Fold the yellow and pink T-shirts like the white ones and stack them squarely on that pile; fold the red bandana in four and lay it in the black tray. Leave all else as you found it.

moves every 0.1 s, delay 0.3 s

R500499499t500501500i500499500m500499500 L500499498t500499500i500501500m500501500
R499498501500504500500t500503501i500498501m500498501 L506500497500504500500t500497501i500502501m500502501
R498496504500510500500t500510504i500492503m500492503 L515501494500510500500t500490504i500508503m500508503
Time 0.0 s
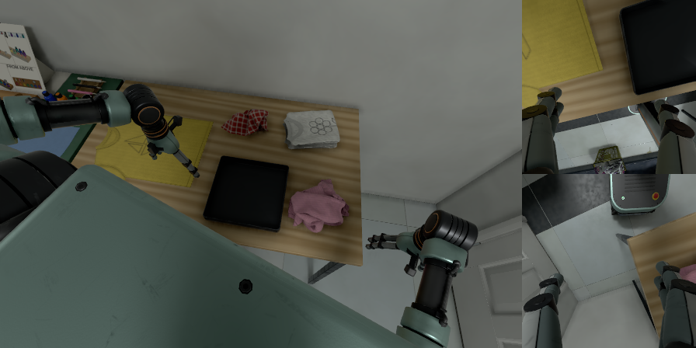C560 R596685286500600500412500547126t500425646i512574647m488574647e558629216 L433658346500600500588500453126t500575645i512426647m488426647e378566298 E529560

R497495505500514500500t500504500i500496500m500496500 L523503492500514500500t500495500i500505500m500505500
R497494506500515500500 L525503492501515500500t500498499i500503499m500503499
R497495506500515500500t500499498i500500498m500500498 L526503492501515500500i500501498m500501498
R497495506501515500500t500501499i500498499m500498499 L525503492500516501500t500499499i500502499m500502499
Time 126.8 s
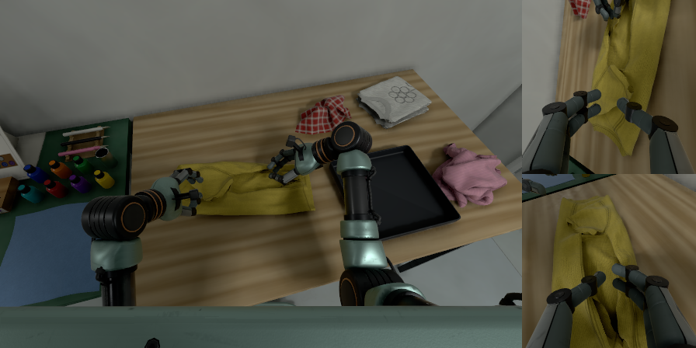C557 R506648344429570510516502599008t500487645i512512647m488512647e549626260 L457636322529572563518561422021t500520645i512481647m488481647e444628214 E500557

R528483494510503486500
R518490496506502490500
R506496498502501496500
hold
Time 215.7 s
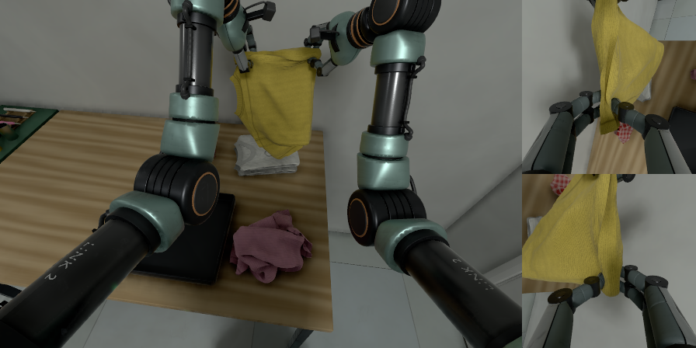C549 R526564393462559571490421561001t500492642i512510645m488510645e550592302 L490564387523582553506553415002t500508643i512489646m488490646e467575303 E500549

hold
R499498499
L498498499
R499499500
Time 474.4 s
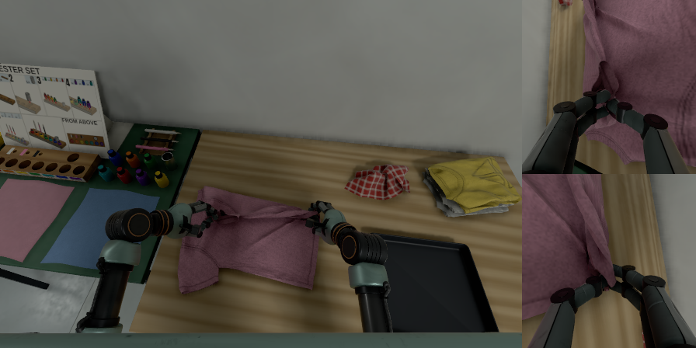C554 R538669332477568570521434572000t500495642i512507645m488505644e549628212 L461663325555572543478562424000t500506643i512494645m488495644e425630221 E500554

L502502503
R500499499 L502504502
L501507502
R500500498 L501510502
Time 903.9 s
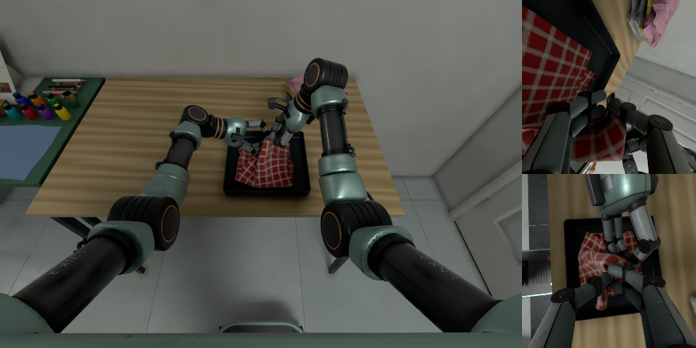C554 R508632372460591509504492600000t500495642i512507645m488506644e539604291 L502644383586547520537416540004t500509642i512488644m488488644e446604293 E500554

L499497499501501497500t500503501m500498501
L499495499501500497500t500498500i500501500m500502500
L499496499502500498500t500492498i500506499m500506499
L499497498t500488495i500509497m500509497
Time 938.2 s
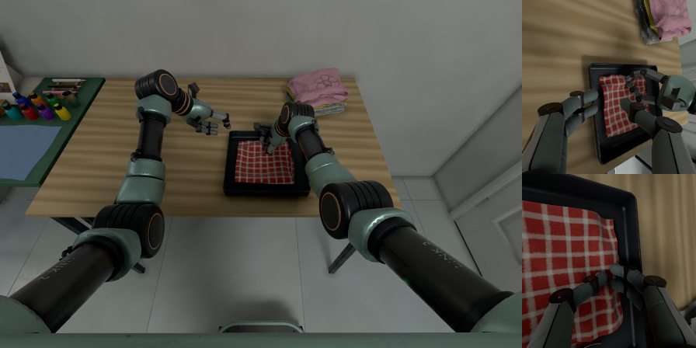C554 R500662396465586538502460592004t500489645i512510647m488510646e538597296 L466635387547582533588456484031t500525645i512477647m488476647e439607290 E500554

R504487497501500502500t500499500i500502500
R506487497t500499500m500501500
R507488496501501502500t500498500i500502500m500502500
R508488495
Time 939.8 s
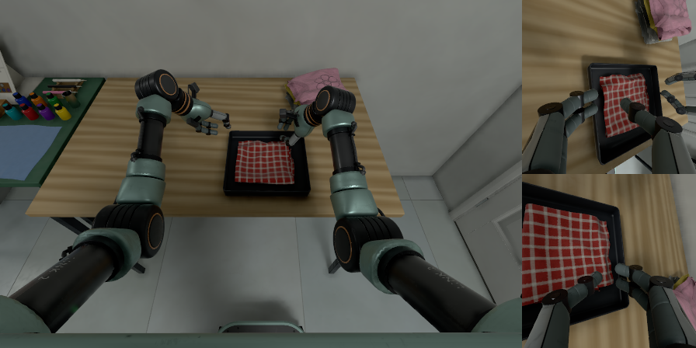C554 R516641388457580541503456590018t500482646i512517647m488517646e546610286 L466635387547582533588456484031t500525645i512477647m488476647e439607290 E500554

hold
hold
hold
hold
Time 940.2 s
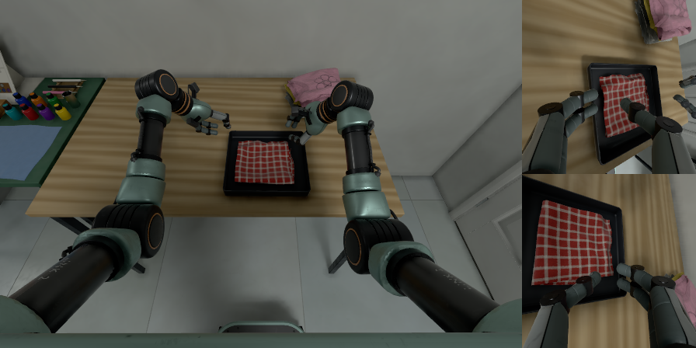C554 R521636385454580539499456590022t500480646i512519647m488519646e550612286 L465635387547582533588456484031t500525645i512477647m488476647e438607290 E500554

R508491491500501502500t500496500i500504500m500504500 L495491492500499499500t500504500i500496500m500496500
R516482484500502503500 L489483484500498498500
R520478480500503502500t500493500i500508500m500508500 L485479480500498498500t500506500i500493500m500494500
R520479480500502502500t500497500i500503500m500503500 L486479480500499498500t500503500i500496500m500497500
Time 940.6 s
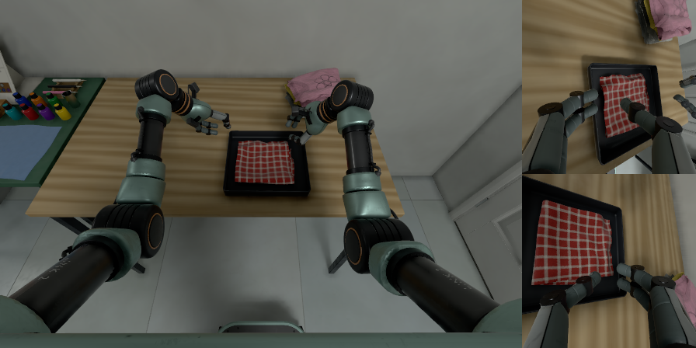C554 R521636385454580539499456590022t500480646i512519647m488519646e551612286 L465635387547582533588456484031t500525645i512476647m488476647e439607290 E500554

R520479481500501502500t500492500i500508500m500508500 L485480481500499499500t500507500i500493500m500493500
R519480482500501501500t500496500i500503500m500503500 L486480482500499499500t500504500i500497500m500496500
R520479482t500491500i500510500m500509500 L486480481t500507500i500493500m500492500
R520479481500500501500t500497500i500503500m500503500 L486479481t500503500i500497500m500496500
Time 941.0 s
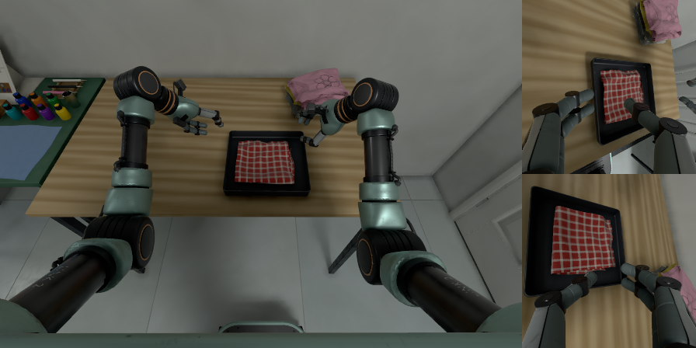C554 R530628378453578541504456590035t500474646i512525647m488525647e557615282 L460627380548580535588454486043t500530646i512470647m488471647e434611286 E500554

R519478481500499500500t500490500i500510500m500510500 L486480481500501500500t500508500i500492500m500492500
R519479481t500497500i500503500m500504500 L486480481t500504500i500496500m500497500
R519479482500498499500t500490500i500510500m500511500 L485480481500501501500t500508500i500492500m500492500
R519479482500498498500t500497500i500504500m500504500 L485479482500502502500t500503500i500496500m500496500
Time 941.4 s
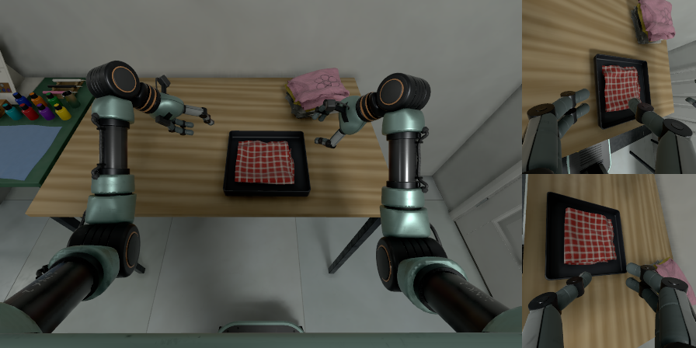C554 R538619370453578541505456589049t500466646i512532647m488532647e566617279 L454618372548580536587453487055t500537646i512465647m488464647e427613283 E500554

R520478482499498498500t500490500i500511500m500510500 L486479482499502502500t500508500i500492500m500492500
R519480483499498498500 L487481482499502502500
R512487488500498498500 L492487488
R504495495m500503500 L497495495
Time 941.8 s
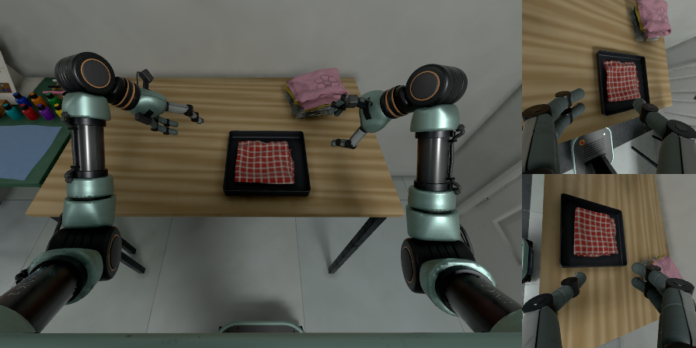C554 R545612364453579540502455589065t500459646i512540647m488540647e576615278 L448611365548581535588454486068t500543646i512458647m488458647e419612281 E500554

R500499499
hold
hold
hold
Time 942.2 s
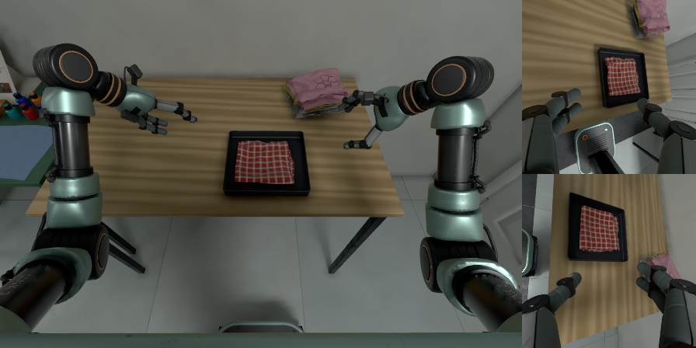C554 R550606359454580539499456590079t500452646i512548647m488547647e584613278 L445606361547582534588456484079t500549646i512453647m488453647e414611281 E500554

hold
hold
hold
hold
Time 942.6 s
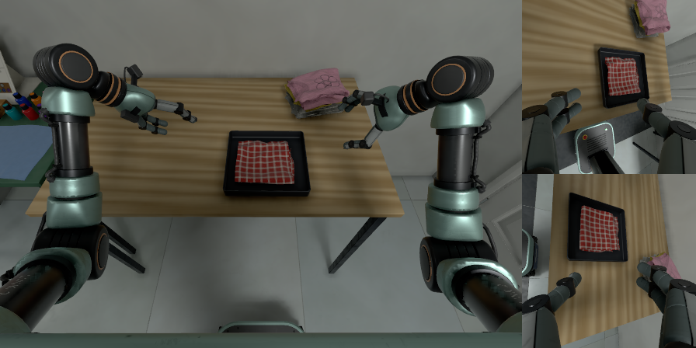C554 R550606359454580539499456590079t500452646i512548647m488548647e584613278 L445606361547582534588456484079t500549646i512453647m488452647e414610281 E500554

hold
hold
hold
hold
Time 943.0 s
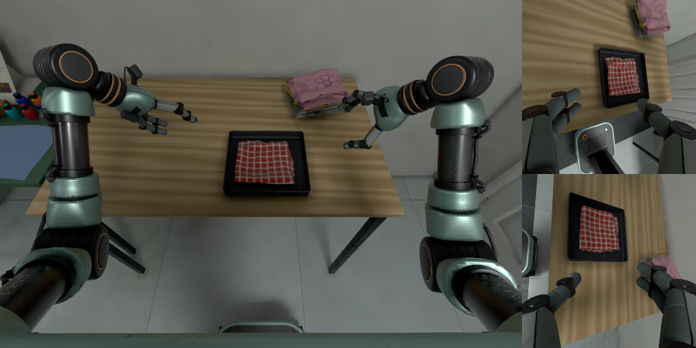C554 R550607359454580539499456590079t500452646i512548647m488548647e584613278 L445606361547582534588456484079t500549646i512453647m488452647e414610281 E500554

done
